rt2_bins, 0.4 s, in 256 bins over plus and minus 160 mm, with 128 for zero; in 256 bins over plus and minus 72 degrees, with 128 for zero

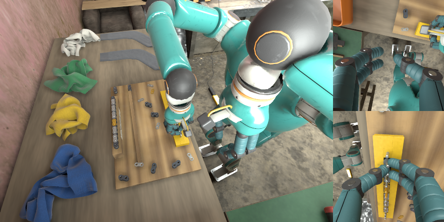R 443 64 50, -8 -8 -99, 99 -7 -8, 0, tips 0 -8 145, 12 7 147, -12 7 146. L 420 221 224, 0 0 -100, 0 -100 0, 16, tips 0 17 145, 12 -16 147, -12 -16 147. Base. Camera 601 334 550, -23 -57 -79, -93 38 1

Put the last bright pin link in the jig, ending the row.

0 130 128 127 128 127 128 255 128 128 128 128 128 128 128 128 128 128 128 128 128 128 128 222 128 128 128 128 128 128 128 128 128 128 128 128
